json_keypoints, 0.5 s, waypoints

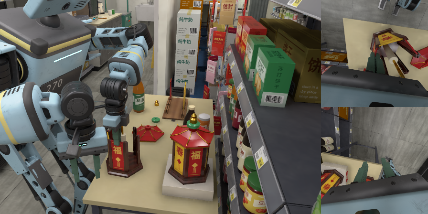R 468 -393 241, 0 0 -100, -80 -60 0, 39. L 404 -111 151, 0 0 -100, -8 100 0, 2. Base. Camera 810 -840 701, -28 85 -44, 95 32 2
{"right": {"points": [468.0, -393.0, 361.3, 491.9, -375.0, 241.3, 444.4, -410.6, 241.2]}, "left": {"points": [403.7, -110.8, 270.9, 403.1, -99.8, 150.9, 404.8, -121.8, 150.9]}, "base": [0.0, 0.0, 0.000]}

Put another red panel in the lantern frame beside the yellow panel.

{"right": {"points": [467.9, -393.0, 361.3, 491.9, -375.1, 241.3, 444.3, -410.6, 241.2]}, "left": {"points": [403.6, -110.7, 270.7, 402.2, -88.2, 150.7, 405.6, -133.1, 150.7]}, "base": [-0.1, 0.0, 0.000]}
